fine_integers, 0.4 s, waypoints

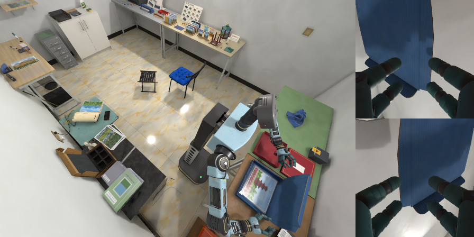R 569 -211 197, 70 72 0, -72 70 -1, 33, tips 18 -25 131, 19 25 131, -19 25 131, -19 -26 131. L 557 261 197, 74 -67 0, 67 74 0, 33, tips 19 24 131, 19 -25 131, -19 -25 131, -19 24 131. Base. Camera -18 -513 1224, -31 41 -86, 75 66 4
56905,-21143,19676,-6260,14759,6195,3338,1841,-2474,13088,1857,2484,13085,-1857,2489,13070,-1857,-2555,13092,55731,26095,19652,5804,14910,-5743,3305,1899,2450,13075,1857,-2475,13090,-1857,-2454,13112,-1857,2428,13070,0,0,0

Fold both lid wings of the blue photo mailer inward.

62054,-19584,19520,-6269,14780,6198,3377,1841,-2476,13091,1857,2485,13080,-1857,2542,13061,-1857,-2558,13031,60921,24788,19522,5801,14912,-5750,3390,1895,2467,13079,1857,-2550,13119,-1857,-2429,13092,-1857,2411,13075,8,0,1
